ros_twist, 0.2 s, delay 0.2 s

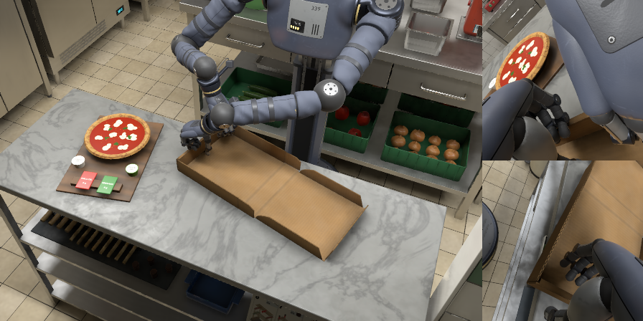R 380 -187 57, -9 -26 -96, 32 91 -27, 52, tips 15 17 124, 21 92 125, 4 77 125, -12 76 122, -28 79 109. L 502 -218 51, 1 -4 -100, 11 99 -4, 20, tips 13 -3 124, 20 -39 108, 6 -38 104, -10 -36 102, -21 -39 60. Base. Camera 1467 341 1149, -64 -26 -72, -39 92 1

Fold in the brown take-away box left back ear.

right_twist: {linear: {x: 0.026, y: -0.059, z: 0.041}, angular: {x: 0.52, y: -0.19, z: 0.09}}
right_gripper: {position: 0.044}
right_thumb: {thumb_x: 0.000, thumb_y: 0.000, thumb_z: 0.000}
right_index: {index_x: 0.000, index_y: 0.000, index_z: 0.000}
right_middle: {middle_x: 0.000, middle_y: 0.000, middle_z: 0.000}
right_ring: {ring_x: 0.000, ring_y: 0.000, ring_z: 0.000}
right_little: {little_x: 0.000, little_y: 0.000, little_z: 0.000}
left_twist: {linear: {x: -0.017, y: 0.155, z: 0.063}, angular: {x: -0.26, y: 0.02, z: -0.02}}
left_gripper: {position: 0.018}
left_thumb: {thumb_x: 0.000, thumb_y: 0.000, thumb_z: 0.000}
left_index: {index_x: 0.000, index_y: 0.000, index_z: 0.000}
left_middle: {middle_x: 0.000, middle_y: 0.000, middle_z: 0.000}
left_ring: {ring_x: 0.000, ring_y: 0.000, ring_z: 0.000}
left_little: {little_x: 0.000, little_y: 0.000, little_z: 0.000}
cmd_vel: {linear: {x: 0.001, y: 0.000}, angular: {z: 0.00}}
